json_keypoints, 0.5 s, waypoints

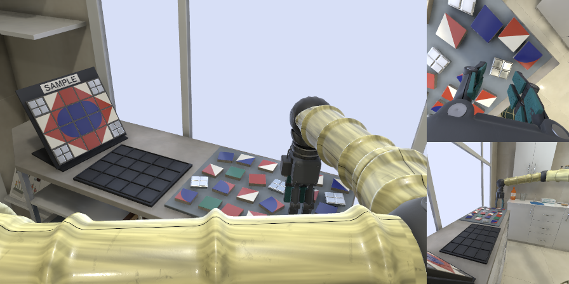R 608 -692 72, 1 1 -100, -99 -11 -1, 55. Camera -93 -598 630, 86 13 -50, 15 -99 1
{"arm": {"points": [607.3, -693.1, 192.3, 645.5, -688.1, 72.6, 570.9, -696.2, 72.0]}}

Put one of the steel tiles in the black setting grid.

{"arm": {"points": [605.2, -700.6, 149.2, 642.1, -696.2, 29.1, 567.5, -704.4, 29.3]}}
